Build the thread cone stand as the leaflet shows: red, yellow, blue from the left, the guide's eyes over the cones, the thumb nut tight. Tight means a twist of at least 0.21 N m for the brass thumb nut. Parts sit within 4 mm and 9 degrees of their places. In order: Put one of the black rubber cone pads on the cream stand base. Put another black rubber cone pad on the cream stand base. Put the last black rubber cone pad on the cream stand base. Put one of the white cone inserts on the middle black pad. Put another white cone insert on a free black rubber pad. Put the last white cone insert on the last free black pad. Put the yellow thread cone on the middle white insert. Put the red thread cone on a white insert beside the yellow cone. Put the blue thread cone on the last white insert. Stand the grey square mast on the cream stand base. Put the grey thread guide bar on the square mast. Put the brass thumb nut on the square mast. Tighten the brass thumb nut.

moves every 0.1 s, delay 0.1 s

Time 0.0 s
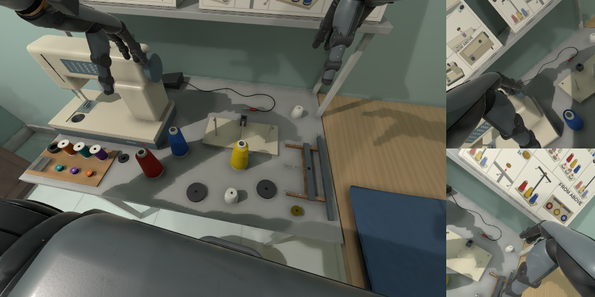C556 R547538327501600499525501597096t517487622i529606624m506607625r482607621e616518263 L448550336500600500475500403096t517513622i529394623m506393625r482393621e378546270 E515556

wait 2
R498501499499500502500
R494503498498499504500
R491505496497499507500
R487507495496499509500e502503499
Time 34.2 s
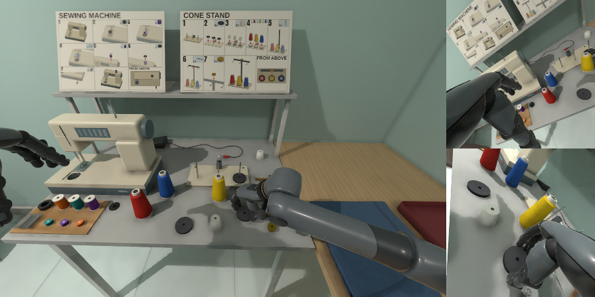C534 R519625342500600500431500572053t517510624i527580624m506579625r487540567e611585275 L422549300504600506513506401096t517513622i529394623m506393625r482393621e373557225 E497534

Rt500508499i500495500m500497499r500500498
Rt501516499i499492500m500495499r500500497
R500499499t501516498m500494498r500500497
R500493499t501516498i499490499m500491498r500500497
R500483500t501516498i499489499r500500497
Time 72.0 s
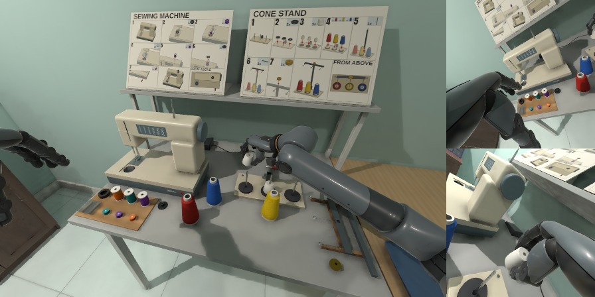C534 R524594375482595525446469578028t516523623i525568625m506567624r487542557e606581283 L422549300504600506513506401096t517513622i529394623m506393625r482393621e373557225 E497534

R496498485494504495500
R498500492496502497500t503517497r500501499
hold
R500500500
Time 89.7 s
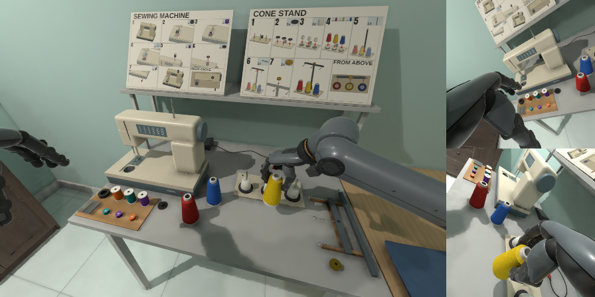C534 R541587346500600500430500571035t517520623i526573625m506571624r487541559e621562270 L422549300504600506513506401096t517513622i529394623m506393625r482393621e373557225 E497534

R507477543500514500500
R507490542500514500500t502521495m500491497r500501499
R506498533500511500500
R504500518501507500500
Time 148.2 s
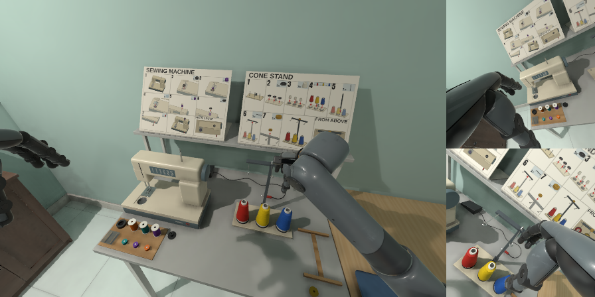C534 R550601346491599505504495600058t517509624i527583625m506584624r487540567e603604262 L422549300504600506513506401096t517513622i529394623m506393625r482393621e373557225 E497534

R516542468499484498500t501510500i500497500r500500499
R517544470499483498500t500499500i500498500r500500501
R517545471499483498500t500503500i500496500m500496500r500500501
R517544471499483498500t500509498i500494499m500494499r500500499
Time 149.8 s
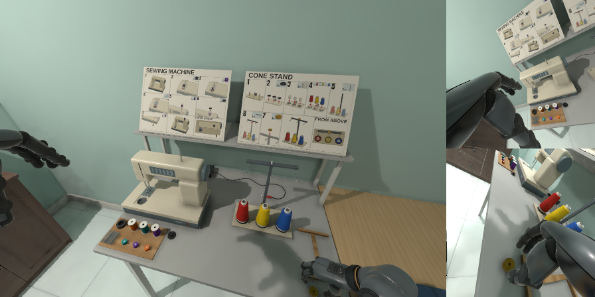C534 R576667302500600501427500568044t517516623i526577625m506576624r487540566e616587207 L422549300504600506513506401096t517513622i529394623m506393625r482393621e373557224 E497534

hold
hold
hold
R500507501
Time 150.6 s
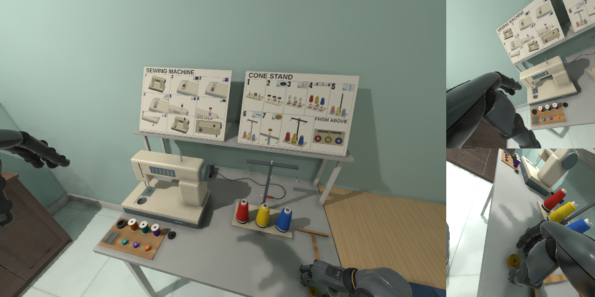C534 R576674302500600500427500568044t517516623i526577625m506576624r487540566e615590209 L422549300504600506513506401096t517513622i529394623m506393625r482393621e373557224 E497534

R500503500
hold
hold
Rt500506501i499494500m500495501
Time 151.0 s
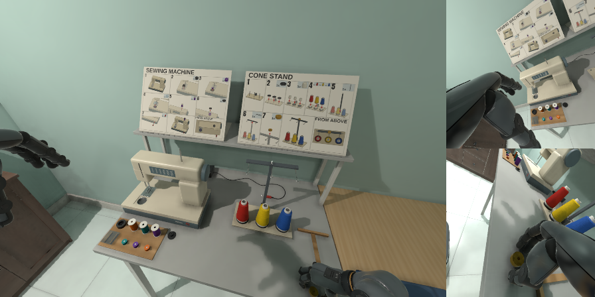C534 R576675302500600500427500568044t517516623i526577625m506576624r487540566e615591209 L422549300504600506513506401096t517513622i529394623m506393625r482393621e373557224 E497534

Rt500511501i499489500m500490501
Rt500512500i499488500m500488500
Rt500512500i499489500m500488500
Rt500503499i500498499m500498499
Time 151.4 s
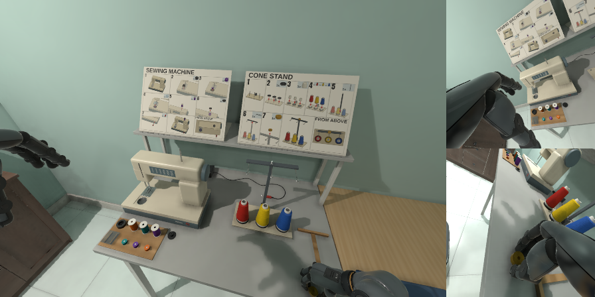C534 R576675302500600500427500568022t517527624i525566625m506564625r487540566e615591209 L422549300504600506513506401096t517513622i529394623m506393625r482393621e373557224 E497534

Rt501509497i500496498m500498498r500500498
Rt502516495i499492497m500496497r500500497
Rt502518494i499490497m500494497
R500495500t502517495i499489497m500492497r500500497
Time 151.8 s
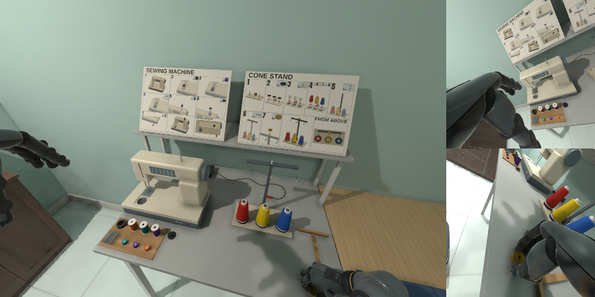C534 R576675302500600500427500568019t517529623i525567624m506564624r487540564e615591209 L422549300504600506513506401096t517513622i529394623m506393625r482393621e373557224 E497534

R499488501i499488497r500500497e501497496
R496477506500502500500r500500497e500498497
R490465514500504500500r500500497
R485459522500507499500
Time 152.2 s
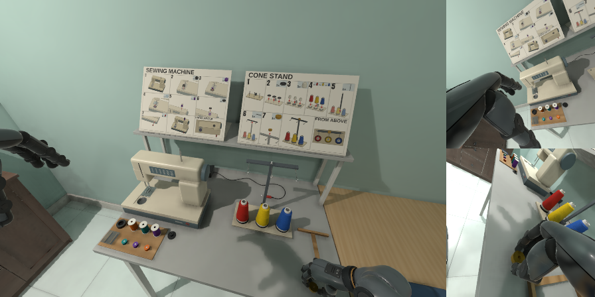C534 R574665305500600500429500570019t517529623i525566625m506563623r487540560e615590209 L422549300504600506513506401096t517513622i529394623m506393625r482393621e373557225 E497534

R481457527500508499500r500501497
R480457529500509500500
R480457529501509500500
R479457528501510500500m500494498r500501499
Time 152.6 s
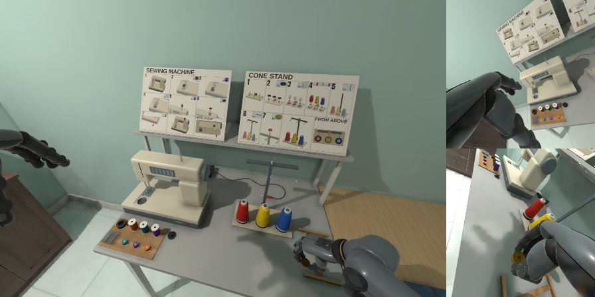C534 R566647317501600500438500579019t517529623i525566625m506563623r487541557e615595216 L422549300504600506513506401096t517513622i529394623m506393625r482393621e373557224 E497534

R479456529500510500500
R479456529500509500500
R479457529500509500500
R480457529501509501500
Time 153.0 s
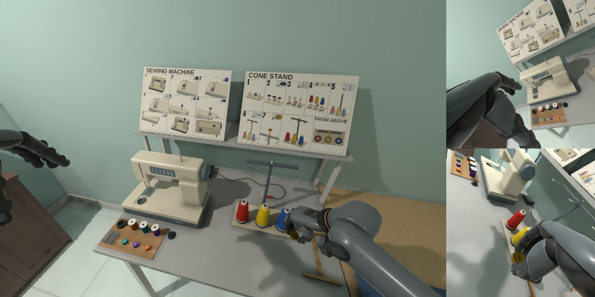C534 R555626331500600500452500588019t517529623i525566625m506563624r487542557e614599234 L422549300504600506513506401096t517513622i529394623m506393625r482393621e373557224 E497534

R480456529501509501500
R480456529500509500500
R480457529500509500500e487497556
R481458531501509500500
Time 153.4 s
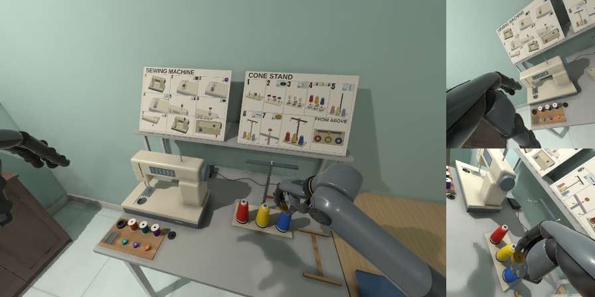C534 R548610342500600500462500593019t517529623i525566625m506563624r487542557e610599257 L422549300504600506513506401096t517513622i529394623m506393625r482393621e373557224 E497534

R483460534501509500500
R488465540500507500500
R495474546500505501500
R502483551501503501500
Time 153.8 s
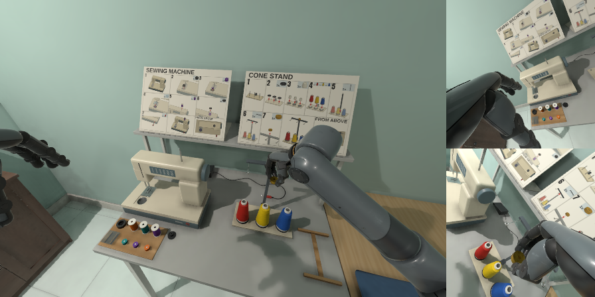C534 R543595359500600499473501596019t517529623i525566625m506563624r487542557e603592278 L422549300504600506513506401096t517513622i529394623m506393625r482393621e373557224 E497534

R509492553501502500500
R512497548
R510500538
R507500525
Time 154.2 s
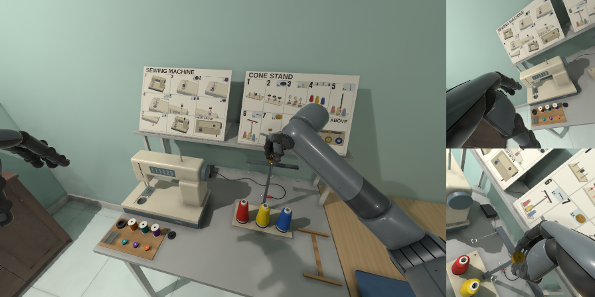C534 R546593379500600499474501597019t517529623i525566625m506563624r487542557e597586289 L422549300504600506513506401096t517513622i529394623m506393625r482393621e373557224 E497534

R504501511
hold
hold
hold
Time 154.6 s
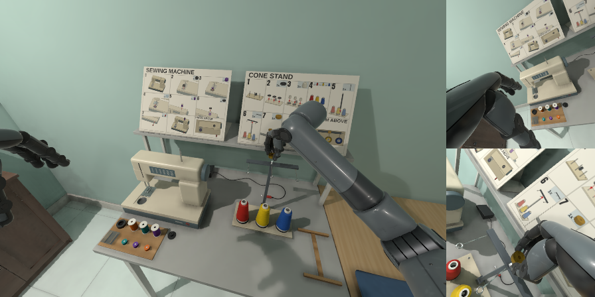C534 R547593382500600500474500597019t517529623i525566625m506563624r487542557e596586290 L422549300504600506513506401096t517513622i529394623m506393625r482393621e373557225 E497534

R500499500e507492499
Re518478498
Re524467497
Re523463496
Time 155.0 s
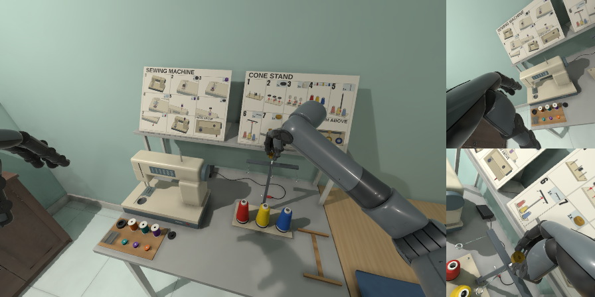C534 R547593382501600500474500597019t517529623i525566625m506563624r487542557e602578289 L422549300504600506513506401096t517513622i529394623m506393625r482393621e373557224 E497534

Re519461497
Re516462496
Re512462497
R500499501e509464496
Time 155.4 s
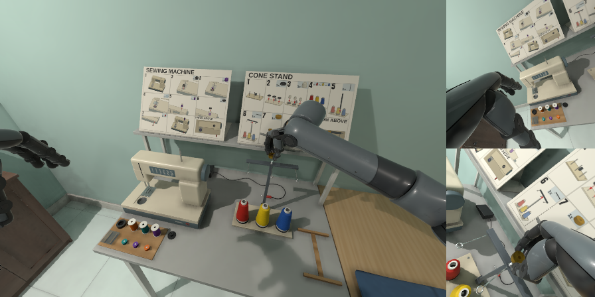C534 R547593382501600500474500597019t517529623i525566625m506563624r487542557e609561288 L422549300504600506513506401096t517513622i529394623m506393625r482393621e373557224 E497534

Re506464497
Re503466497
Re501470498
Re499470498
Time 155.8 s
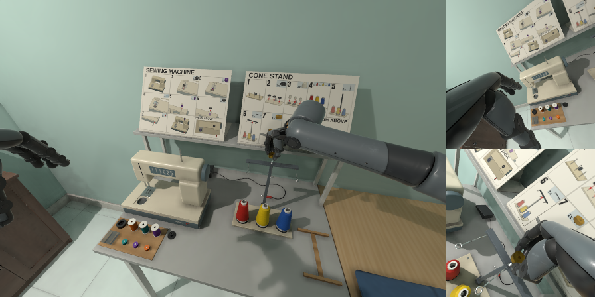C534 R547594382500600500474500597019t517529623i525566625m506563624r487542557e610548287 L422550300504600506513506401096t517513622i529394623m506393625r482393621e373558224 E497534

Re498470497
Re496472498
Re495473498
Re493473499
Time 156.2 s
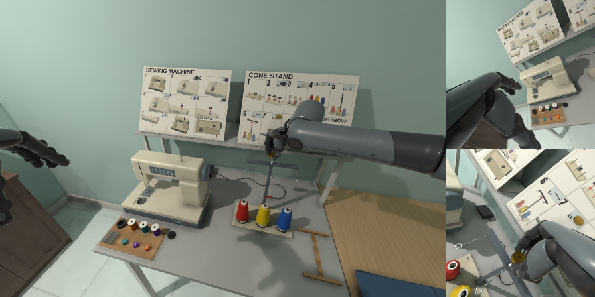C534 R547593382500600500474500597019t517529623i525566625m506563624r487542557e609535286 L422549300504600506513506401096t517513622i529394623m506393625r482393621e373557224 E497534

Re492474499
R499499500e491475499
Re489475499
Re488474499
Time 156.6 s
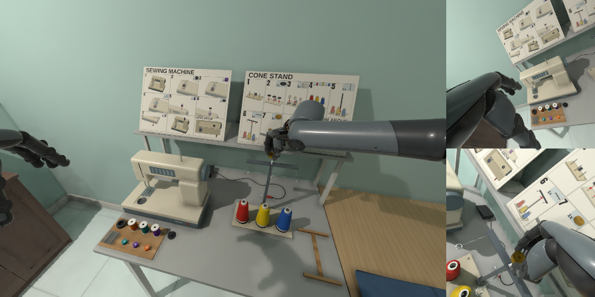C534 R547593382500600500474500597019t517529623i525566625m506563624r487542557e605524286 L422549300504600506513506401096t517513622i529394623m506393625r482393621e373557224 E497534

Re486474499
Re484474499
Re486479499
hold
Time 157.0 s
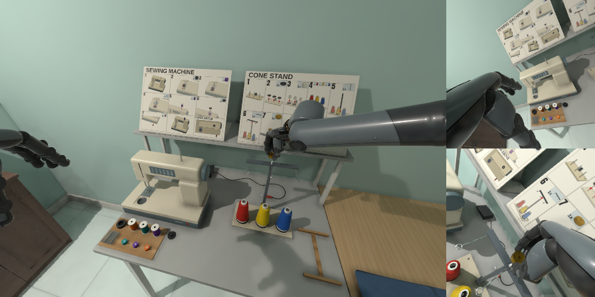C534 R547593382500600500474500597019t517529623i525566625m506563624r487542557e599514286 L422549300504600506513506401096t517513622i529394623m506393625r482393621e373557224 E497534

hold
hold
R502504499
R503508498
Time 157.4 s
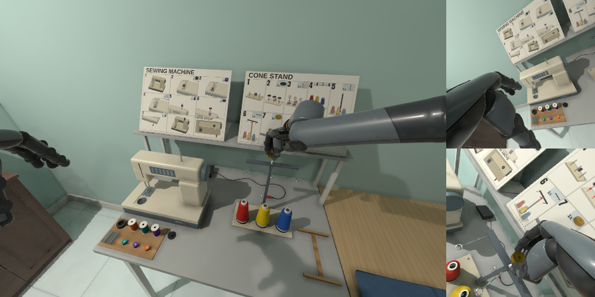C534 R548594382500600500474500597019t517529623i525566625m506563624r487542557e598513286 L422549300504600506513506401096t517513622i529394623m506393625r482393621e373557224 E497534

R503510498e506508500
R503508499e507510500
R502507499e506509500
R501506500e504507501
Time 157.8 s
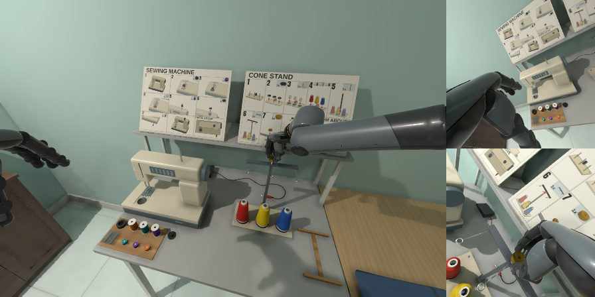C534 R549597381501600500474500597019t517529623i525566625m506563624r487542557e601517286 L422549300504600506513506401096t517513622i529394623m506393625r482393621e373557224 E497534

R500505500e504507501
R500504500i499487496m500495498r500501500e503507501
R500502500
hold
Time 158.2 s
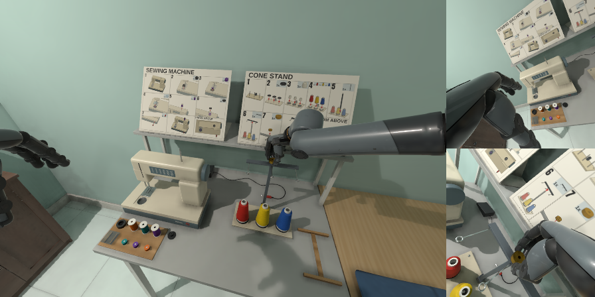C534 R549599381500600500474500597019t517529623i525566625m506563624r486543557e602519286 L422549300504600506513506401096t517513622i529394623m506393625r482393621e373557224 E497534

R500500500
hold
R500500500500502500500
R499500500500513500500
R497500501500526500500
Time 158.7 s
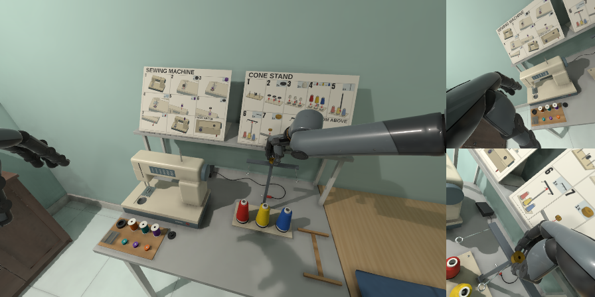C534 R548599381500600500482500598019t517529623i525566625m506563624r486543557e601519287 L422549300504600506513506401096t517513622i529394623m506393625r482393621e373557225 E497534

R497500501501537500500
R498500501501543500500e479495516
R499499501500545500500
R499499501500546500500
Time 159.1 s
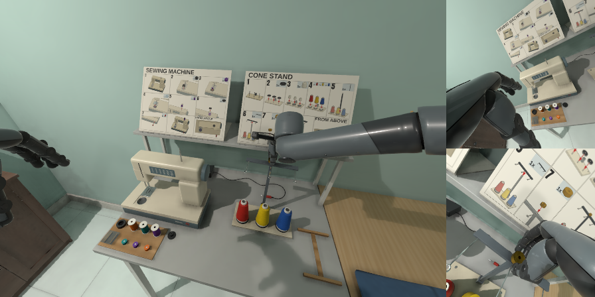C534 R548600382500600500540500592019t516529623i525566624m506563624r486543557e593518293 L422549300504600506513506401096t517513622i529394623m506393625r482393621e373557225 E497534

R499500501500546500500e463499522
R499499501500546499500
R500499500500546499500
R500500500500546500500
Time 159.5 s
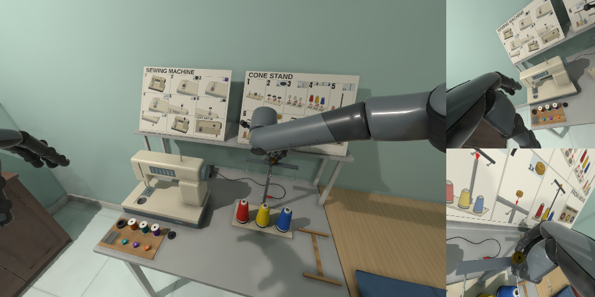C534 R548599382500600501589500546019t516529623i525566624m506563624r486543557e579519302 L422549300504600506513506401096t517513622i529394623m506393625r482393621e373557224 E497534

R500500500499546500500e461515518
R500500499499546500500
R500500499499546500500
R500500500499545500500
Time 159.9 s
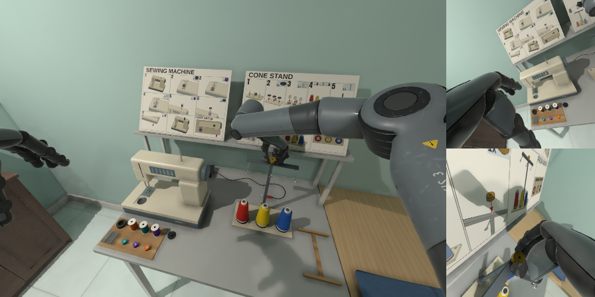C534 R548599382500600500596500471019t516529623i525566624m506563624r486543557e564528309 L422549300504600506513506401096t517513622i529394623m506393625r482393621e373557224 E497534

R501500499499540500500
R501500499500532500500
R500500499500519500500
hold
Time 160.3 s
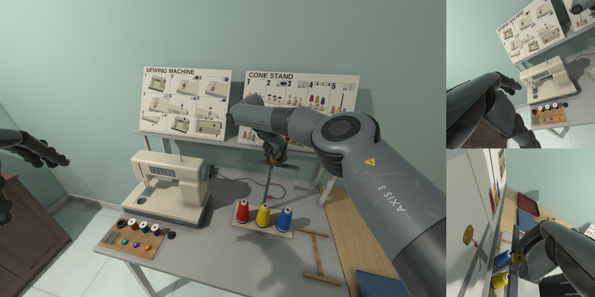C534 R548599382500600500577500437019t516529623i525566624m506563624r486543557e552539312 L422549300504600506513506401096t517513622i529394623m506393625r482393621e373557224 E497534

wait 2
Rt503513497i499491497m500496499
Rt501504499i500497499m500499500
Rt500499500i500501500m500501500
Rt500499500i500501500m500501500
Rt500499500i500502500m500502500
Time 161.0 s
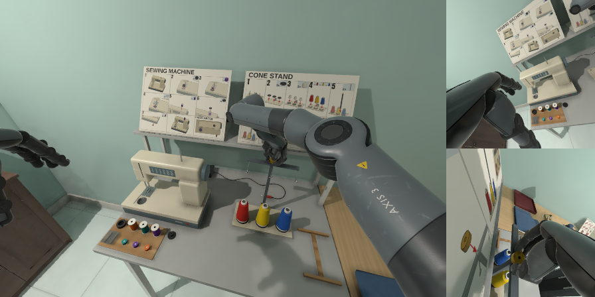C534 R548599382500600500578500437023t516527623i525568625m506565624r486543557e551539312 L422549300504600506513506401096t517513622i529394623m506393625r482393621e373557225 E497534

Rt500498500i500502500m500503500
Rt500494500i501506500m500507500r500499501
Rm500507500r500499505
Rr500497507
Ri500501500r500498507
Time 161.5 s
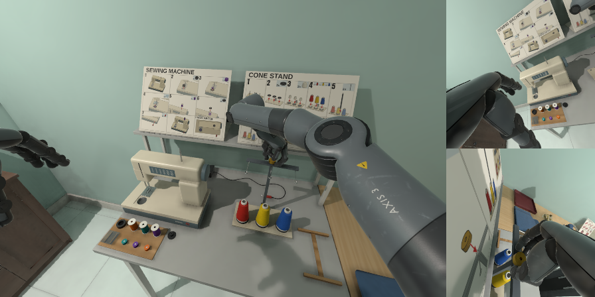C534 R548600382500600500578500437034t516522623i526573625m506572624r487542560e551539312 L422549300504600506513506401096t517513622i529394623m506393625r482393621e373557224 E497534

Rr500499505
hold
R500499500500498500500t501499500
R500497500500485500500r500500501e514481497
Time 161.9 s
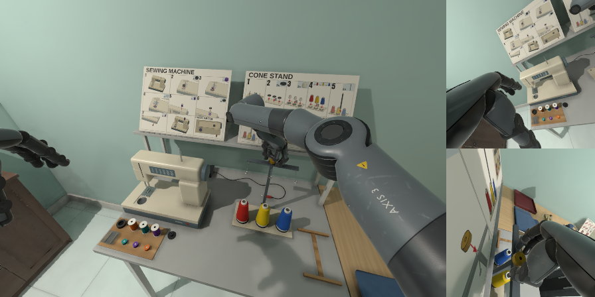C534 R548600382500600500578500437036t516521623i526574625m506573624r487540566e552539312 L422549300504600506513506401096t517513622i529394623m506393625r482393621e373557224 E497534

R500495500500469500500
R500495500500456500500
R500497499500449500500e539465485
R500499499500447500500
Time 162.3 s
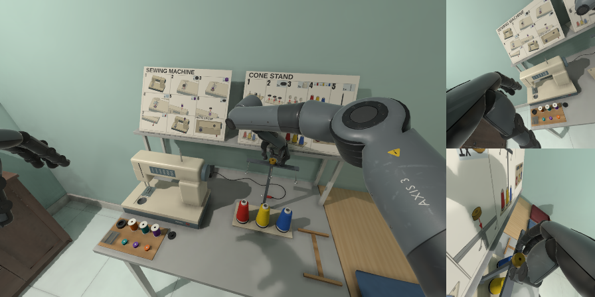C534 R548598383500600500598500482037t517520623i526574625m506573624r487540567e566525308 L422549300504600506513506401096t517513622i529394623m506393625r482393621e373557224 E497534

R499500499500447500500
R499500499500446500500e543482477
R499500499500446501500
R500500499500446501500e544494474
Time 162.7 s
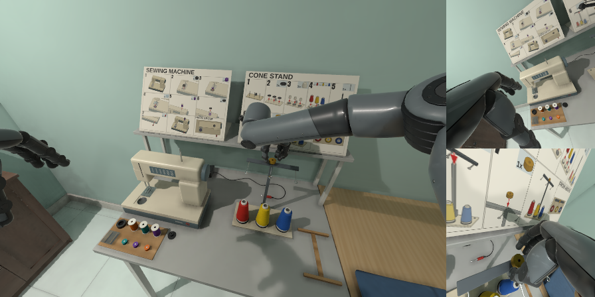C534 R548598382501600500581499559037t517520623i526574625m506573624r487540567e584517298 L422549300504600506513506401096t517513622i529394623m506393625r482393621e373557224 E497534

R501500499500446501500
R501500499500446500500
R501501499500448500500e529505479
R501500500500454501500
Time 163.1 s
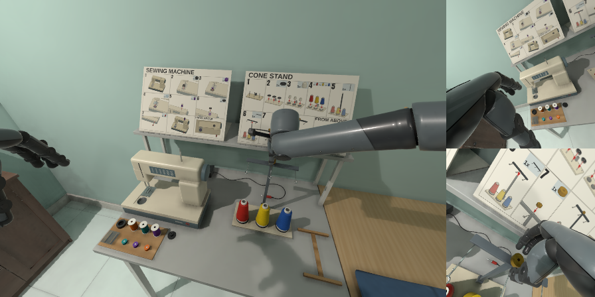C534 R547598381501600500505500600037t517520623i526574625m506573624r487540567e599518289 L422549300504600506513506401096t517513622i529394623m506393625r482393621e372557225 E497534

R501500501499461501500
R502500501499465501500 L499500500
R502500501500467501500
R501500501500467500500e508520503
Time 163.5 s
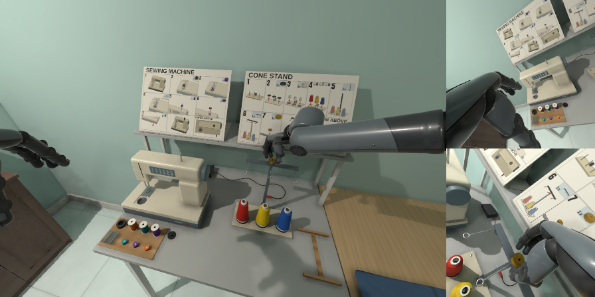C534 R548598381500600499457501590037t517520623i526574625m506573624r487540567e603520286 L422549300504600506513506401096t517513622i529394623m506393625r482393621e373557224 E497534

R501500500500467500500e509531507
R502501499499463500500e506538511
R502500500499457500500e498544517
R501501500499452500500
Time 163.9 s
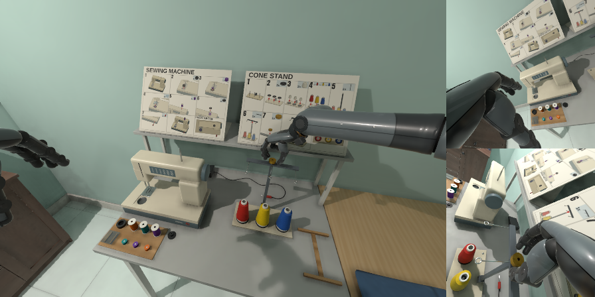C534 R548598381501600500418500557037t517520623i526574625m506573624r487540567e605536291 L422549300504600506513506401096t517513622i529394623m506393625r482393621e373557225 E497534

R501502500499448500500
R500502500499449500500
R500503499499454500500
R500502499499465500500
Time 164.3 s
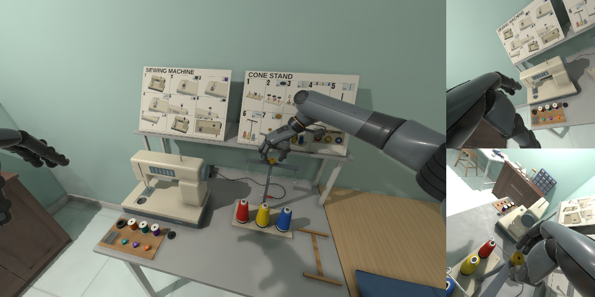C534 R549598382500600501401500488037t517520623i526574625m506573624r487540567e589546304 L422549300504600506513506401096t517513622i529394623m506393625r482393621e373557224 E497534

R500500498499481499500
hold
hold
hold
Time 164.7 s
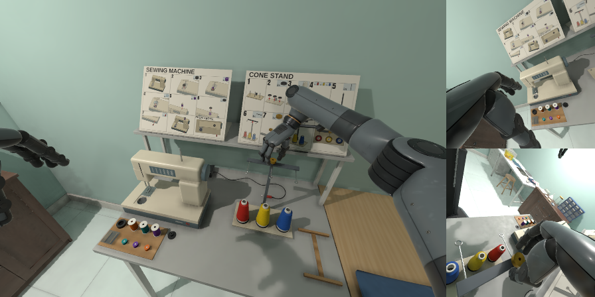C534 R549598381500600500407500464037t517520623i526574625m506573624r487540567e583547307 L422549300504600506513506401096t517513622i529394623m506393625r482393621e373557225 E497534

hold
hold
R500501501
hold
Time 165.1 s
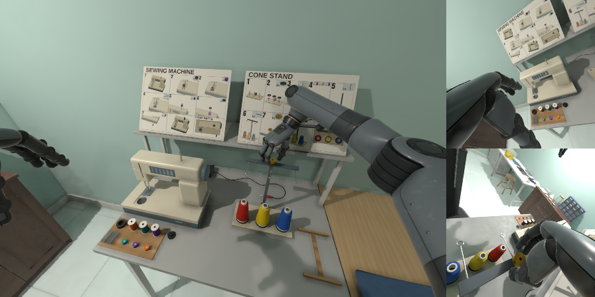C534 R549598381500600500407500464037t517520623i526574625m506573624r487540567e582547307 L422549300504600506513506401096t517513622i529394623m506393625r482393621e373557224 E497534

hold
Rt500501500i500499500m500499500
Rt500507500i499493500m500493500
Rt500511500i499488500m500489500
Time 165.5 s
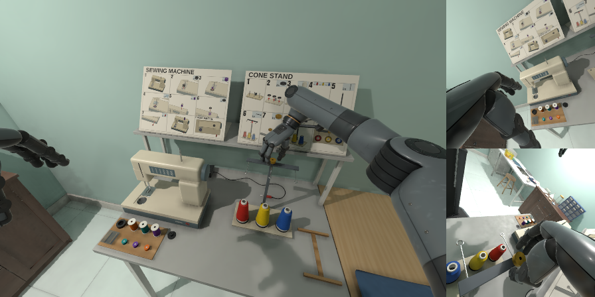C534 R549599381500600500407500464033t517522623i526572625m506571624r487540567e582547307 L422549300504600506513506401096t517513622i529394623m506393625r482393621e373557225 E497534

Rt500503500i500497500m500498500
Rt500506499i500498499m500498499r500500499
Rt501512497i500496499m500496498r500500497
R500500500500501500500t502518495i499492498m500492497
R499500501500513500500m500492497r500500497
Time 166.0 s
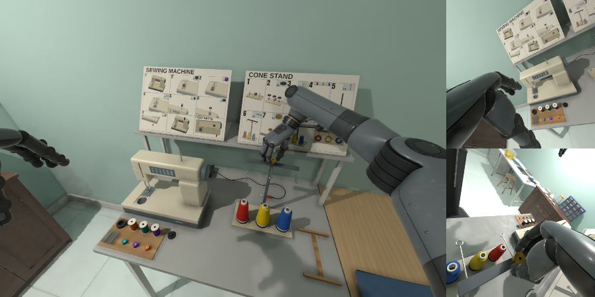C534 R549599381500600500406500465020t517530623i525566624m506566624r487540564e582547307 L422549300504600506513506401096t517513622i529394623m506393625r482393621e373557224 E497534

R498499501500528500500t501516495i499490497m500490497r500500497e535493483
R500499500501541500500r500500497
R500499499501550500500r500500497
R500500498501551500500i499492498r500500497e539479466
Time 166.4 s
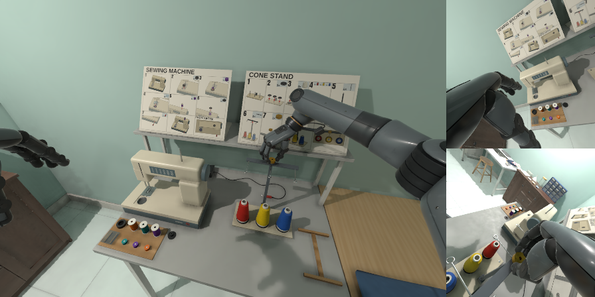C534 R548599382501600500402501519019t516529623i525565624m506566624r487540561e599543297 L422549300504600506513506401096t517513622i529394623m506393625r482393621e373557224 E497534

R499500499501547501500
R499500500501544501500t503517495r500501498e516475478
R499500501501541500500
R499500500501538500500
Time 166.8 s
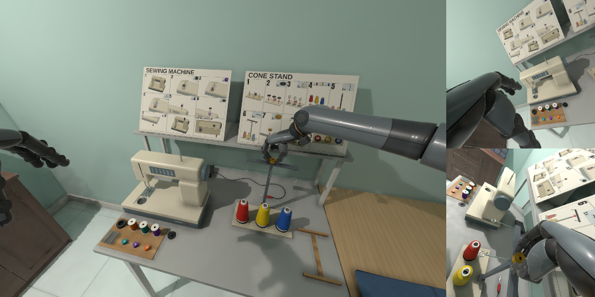C534 R548599382501600499429501570019t517529623i525565624m506566624r487541558e607533288 L422549300504600506513506401096t517513622i529394623m506393625r482393621e373557225 E497534

R499499500501538501500t502517495r500501499e501488494
R499499501501539501500
R499499501501540500500e493494505
R499500501501545500500
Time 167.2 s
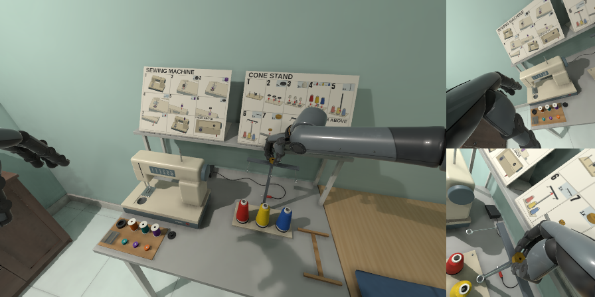C534 R548599382500600499478501597019t517529623i525565624m506565624r487542557e606529287 L422549300504600506513506401096t517513622i529394623m506393625r482393621e372557225 E497534

R498499501501550500500
R498499502501554500500e472498525
R499499502500555499500
R500499502500555499500
